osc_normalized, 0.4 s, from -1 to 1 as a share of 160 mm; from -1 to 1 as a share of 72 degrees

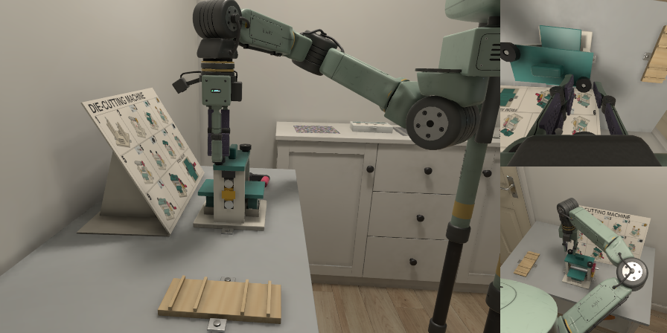R 672 145 949, 1 0 -100, -23 97 0, 34. Base. Camera 452 811 1118, 21 -94 -28, -97 -23 2

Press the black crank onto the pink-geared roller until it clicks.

[-0.028, -0.173, 0.217, 0.000, -0.001, 0.083, 0.23, 0.000, 0.000, 0.000]
